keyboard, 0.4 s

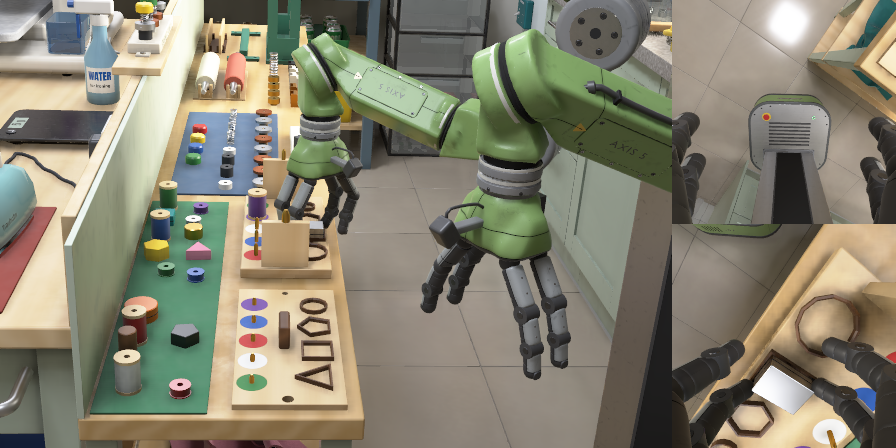R -5 596 1355, 0 100 0, -76 0 -65, 59, tips 18 -38 147, 18 38 147, -18 31 146, -18 -33 147. L 176 474 848, 0 100 0, -58 0 81, 126, tips 18 74 147, 18 -74 147, -18 -74 147, -18 74 147. Base. Camera 636, 2 40 92, 100 -4 0

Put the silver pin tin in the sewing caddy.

R> middle 0 31 3 ring 0 -31 2
